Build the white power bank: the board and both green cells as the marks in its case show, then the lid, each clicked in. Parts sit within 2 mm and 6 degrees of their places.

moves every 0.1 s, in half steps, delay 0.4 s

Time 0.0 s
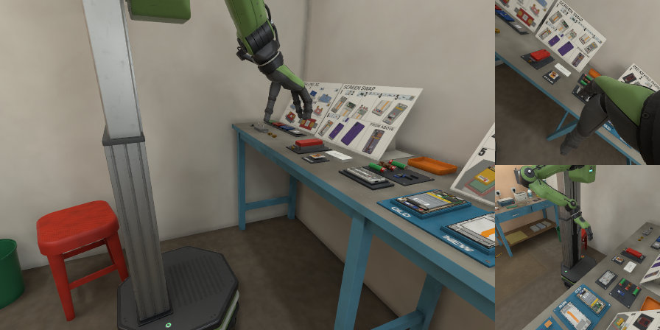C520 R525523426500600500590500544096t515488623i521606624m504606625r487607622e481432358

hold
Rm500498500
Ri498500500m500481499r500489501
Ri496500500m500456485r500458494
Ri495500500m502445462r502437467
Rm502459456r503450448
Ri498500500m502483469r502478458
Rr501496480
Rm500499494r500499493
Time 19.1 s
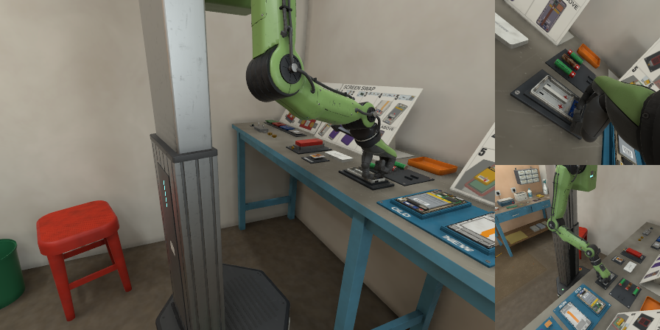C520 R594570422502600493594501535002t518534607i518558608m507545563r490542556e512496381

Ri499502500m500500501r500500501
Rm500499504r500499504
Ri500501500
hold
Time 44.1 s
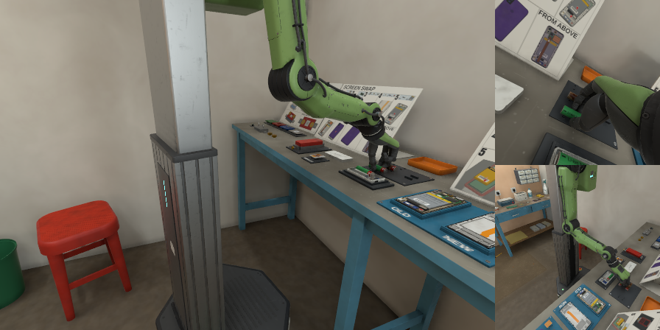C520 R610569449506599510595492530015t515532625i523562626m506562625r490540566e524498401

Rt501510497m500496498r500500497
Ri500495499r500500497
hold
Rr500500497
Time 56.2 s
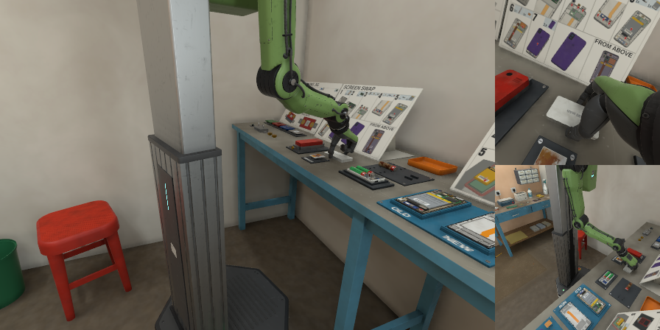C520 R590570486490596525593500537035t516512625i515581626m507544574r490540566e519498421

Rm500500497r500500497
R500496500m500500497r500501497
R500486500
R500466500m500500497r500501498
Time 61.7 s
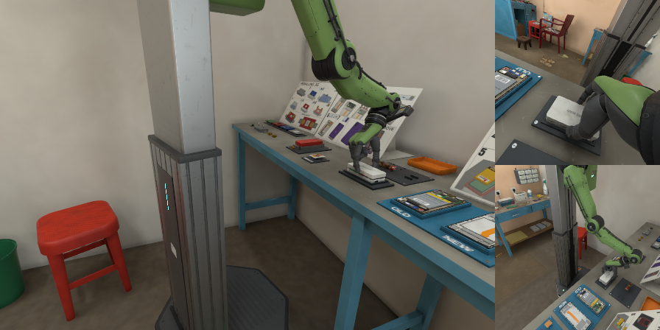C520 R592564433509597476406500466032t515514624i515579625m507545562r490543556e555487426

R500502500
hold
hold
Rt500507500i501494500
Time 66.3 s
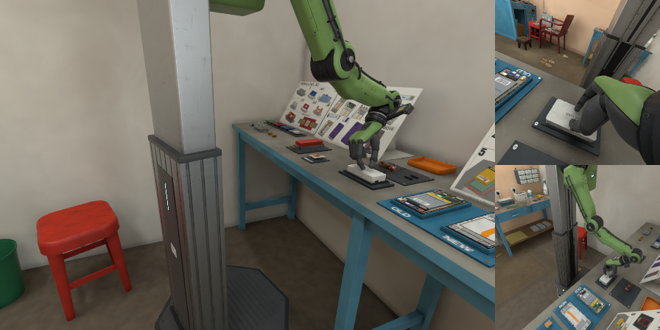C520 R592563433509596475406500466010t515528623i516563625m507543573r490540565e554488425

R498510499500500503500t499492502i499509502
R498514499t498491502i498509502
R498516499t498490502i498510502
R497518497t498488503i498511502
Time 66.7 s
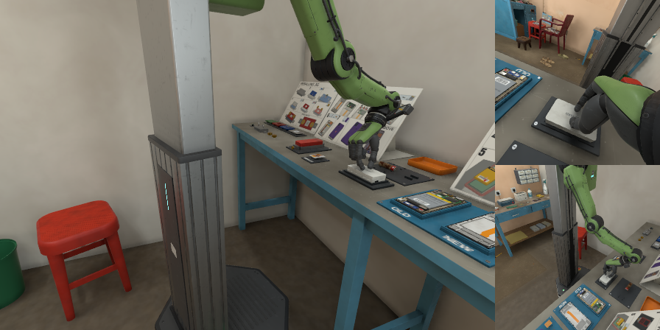C520 R592563433509596475406501467005t516532623i516561624m506543574r490540565e554488425

Ri498512502
Rt497486503i498513502
Rt497485502i498513502
Rt496484502i497513502
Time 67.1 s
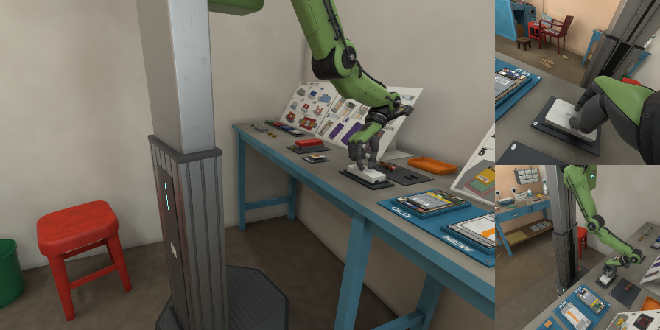C520 R592563433508596475406500467006t516532623i516562624m506543575r490540566e555487426

Rt496480501i498516501
R498514496501498498500t496469500i498527500
R498512496503498497500t496460498i499536498
R498510496504498495500t496464497i499534497
R501496498504498493500t500495499i500504499
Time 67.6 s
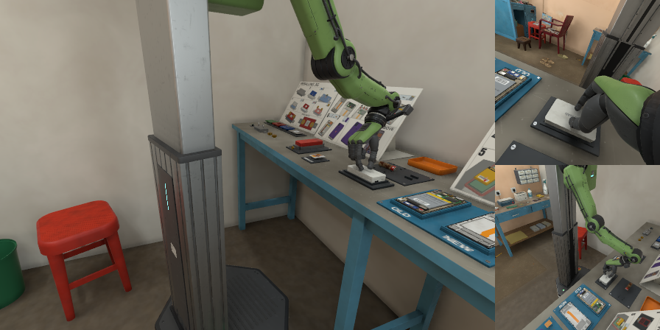C520 R591563434509596475406500467007t517531624i515564625m506543575r490540566e555487426

R496490499504498493500t502512502i501488502
R496488499505498491500t502516502i501485502
R498488499505498491500t502510501
R500488497505498491500t501505500
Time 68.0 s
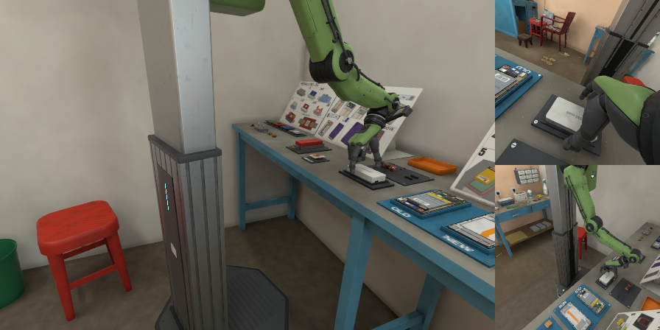C520 R592564433512597477406503465065t512492622i514600623m506543575r490540566e553489424

R500484500505498488500
R497478497507498485500
R495470496510496482500
R495466496512496479500
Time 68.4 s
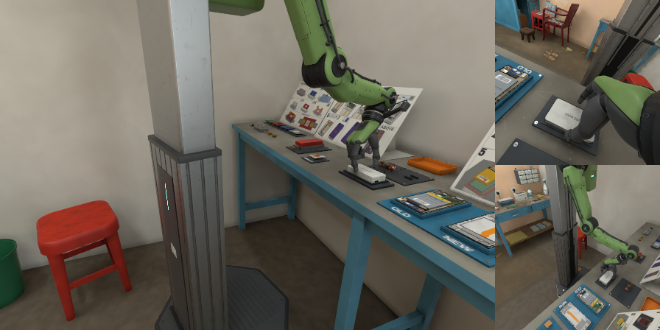C520 R591562433518596481407510464041t515508624i515585625m506543575r490540566e548492421

R497464497512494476500
R497462497513494475500
R497464497514496477500
R496470499510496482500
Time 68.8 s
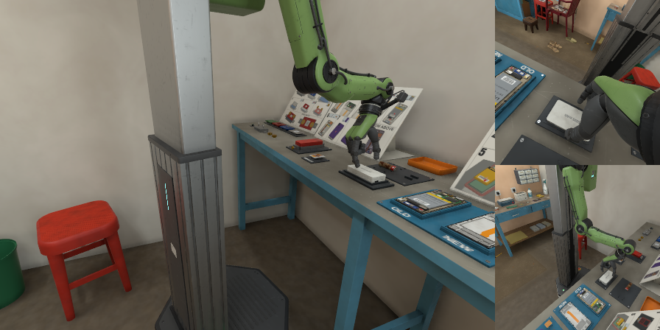C520 R591557433529595487410523463039t515509624i515585625m506543575r490540566e541495415

R498484499506498489500
hold
hold
hold
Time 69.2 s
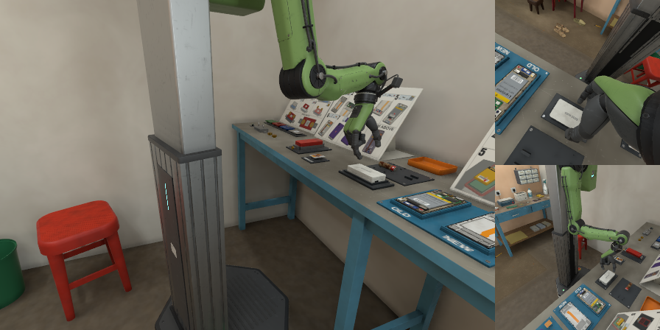C520 R591549433546589498417542463039t515509624i515585625m506543575r490540566e532498408

R488494495501498498500
R474486491504498495500
R459478487505496494500
R452474483506496492500
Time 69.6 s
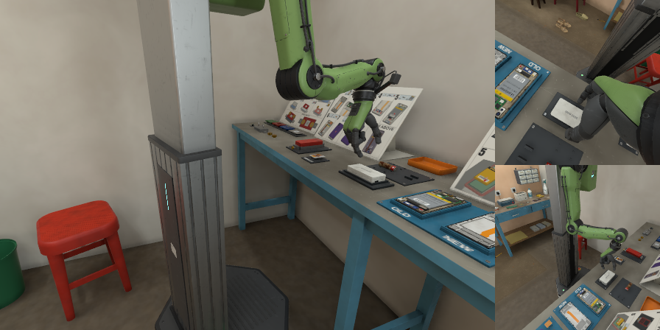C520 R591547433548588499418545463039t515509624i515585625m506543575r490540566e529498406

R446472481508496491500
R446472481508496491500
R453476482506496492500
R465480486504496495500
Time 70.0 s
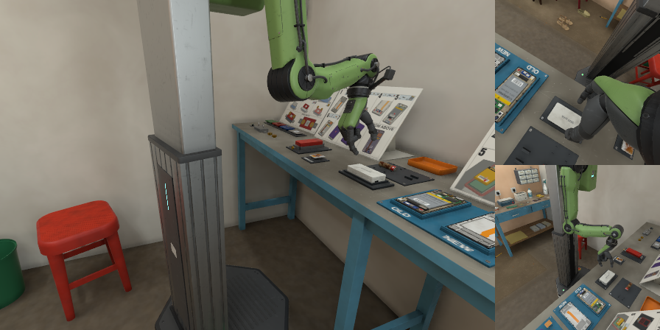C520 R585544431551586503421549463039t515509624i515585625m506543575r490540566e524499402

R480490493503498497500
hold
hold
hold
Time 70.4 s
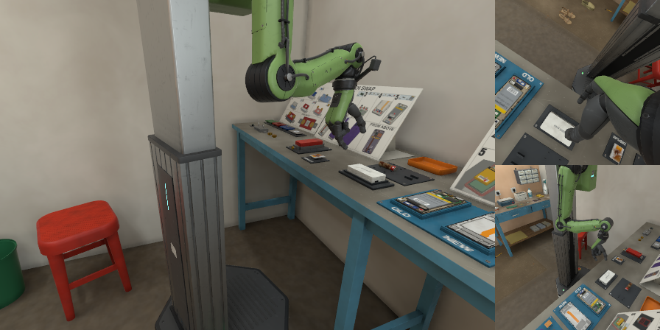C520 R575538427556582509425555463039t515509624i515585625m506543575r490540566e511498394

hold
hold
hold
hold
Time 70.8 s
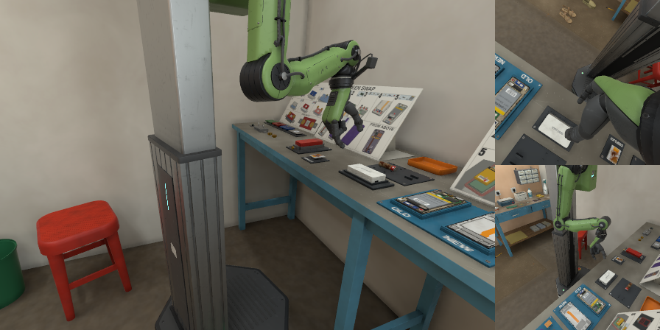C520 R573537427557582510426556464039t515509624i515585625m506543575r490540566e508498392

hold
hold
hold
hold
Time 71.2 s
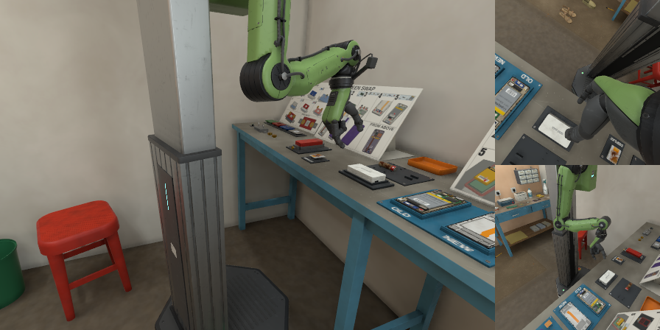C520 R573537427557582510426556464039t515509624i515585625m506543575r490540566e508498392

hold
hold
hold
hold
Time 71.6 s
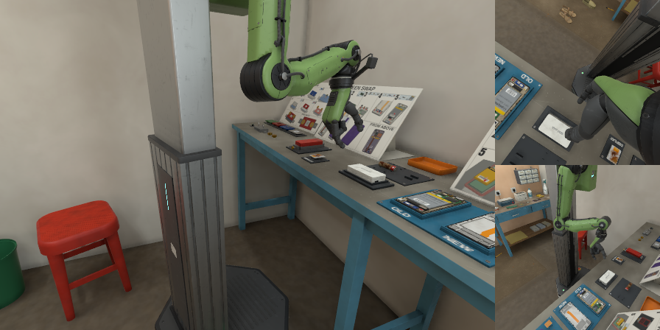C520 R573537427557582510426556464039t515509624i515585625m506543575r490540566e508498392

done
